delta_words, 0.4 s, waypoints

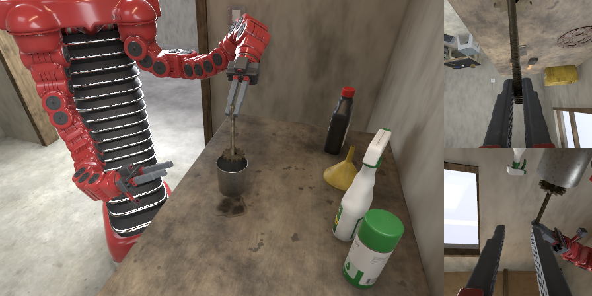R -162 451 558, 90 -41 -16, 22 11 97, 32. L 20 302 596, -27 57 -78, 94 -1 -33, 10. Camera 1462, -1 57 82, 100 2 0

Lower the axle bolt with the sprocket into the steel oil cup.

R right 0 L down 52 away 1 tipaway 0 close 10
